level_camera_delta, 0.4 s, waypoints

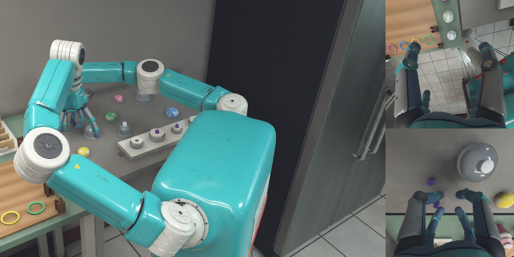R -360 982 1383, 1 100 0, -13 0 -99, 34, tips 0 -24 123, 24 0 123, 0 24 123, -24 0 123. L -256 722 1008, 0 100 0, 33 0 94, 126, tips 0 73 123, 73 0 123, 0 -73 123, -73 0 123. Base. Camera 1023, 5 57 82, 100 -10 0

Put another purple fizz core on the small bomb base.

R500499500500500500499t500501500i500500500m500500500r500500500 L501500500 B506500500
